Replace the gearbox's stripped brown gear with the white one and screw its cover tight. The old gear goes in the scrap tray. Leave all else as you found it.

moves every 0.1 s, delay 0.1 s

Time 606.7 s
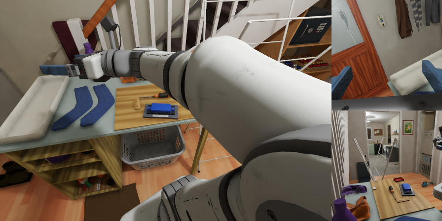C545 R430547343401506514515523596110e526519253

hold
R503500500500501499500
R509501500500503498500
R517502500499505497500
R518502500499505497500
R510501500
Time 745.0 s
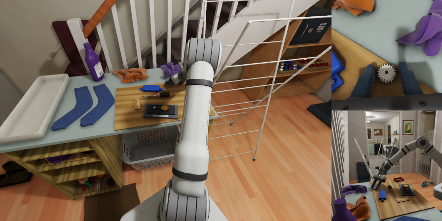C545 R503637456442564550564500576038e526547350

hold
R500499499500500500496
hold
R500500500
R500500500500500500496
hold
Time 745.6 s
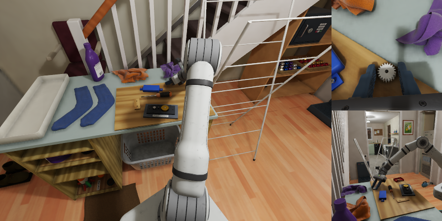C545 R503637456442564549565500576030e526547350

R500499500500500500496
hold
R500500500500500500496
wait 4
R500499500
R500498500
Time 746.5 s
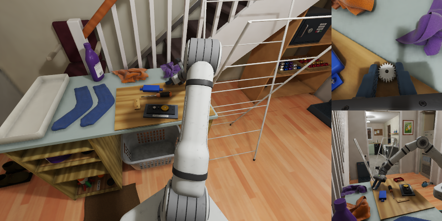C545 R503637456442564549565500576027e526547350

R500495500
R500493500
R499491498500499500500
R498489494500498500500
R497486486500496500500
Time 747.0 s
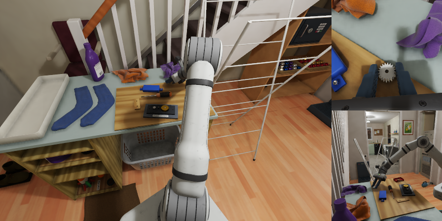C545 R503633455441564549563500577027e526545348

R495483476500494500500
R492482464499491500500
R490483454499489500500
R488486448500489500500
R488490444500489500500
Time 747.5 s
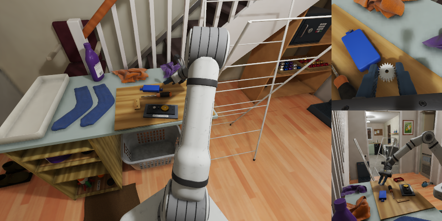C545 R499624435434564539551499586027e525535336

R487494442499488500500
R488497441499488500500
R488501442499488500500
R488505443499488500500
R489508450499488500500
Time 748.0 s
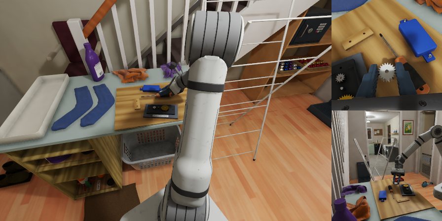C545 R492624405428565525532500595027e522525321

R491508458500490500500
R494507470500492501500
R496505480499495501500
R498503491499497500500
hold
